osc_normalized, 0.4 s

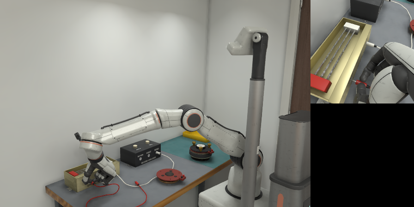R 465 593 882, 38 29 -88, 16 -96 -24, 0, tips 25 52 155, 26 77 157, 10 65 87, -14 62 78, -32 60 71. Camera -605 1065 1489, 77 -60 -20, -62 -79 1

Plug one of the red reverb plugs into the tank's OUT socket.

[0.013, 0.002, 0.003, 0.000, 0.000, 0.000, 0.99, 0.000, 0.000, 0.000, 0.001, -0.006, 0.000, 0.000, 0.000, 0.000, 0.002, -0.003, 0.008, 0.001, 0.001, 0.006]
